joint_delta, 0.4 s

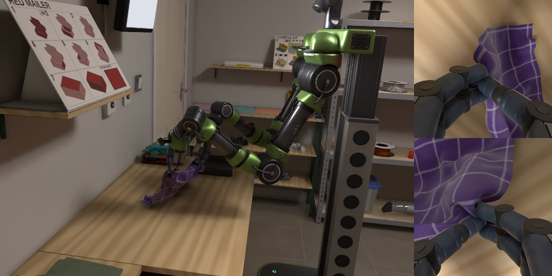R joints -40 23 103 7 -80 159, 525 153 155, 18 0 -98, -49 -86 -9, 0, tips 0 -8 145, 12 2 146, -12 2 146. L joints 22 21 109 41 -98 127, 597 340 174, 19 0 -98, 68 -72 13, 0, tips 0 4 144, 12 -6 148, -12 0 144. Torso joints 572. Base. Camera 238 1663 678, 16 -95 -27, -98 -18 4

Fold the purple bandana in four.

R535515549527450434501t500522488i500485492m500483491 L480494541484523547500t500479488i500520490m500513493 B500500500
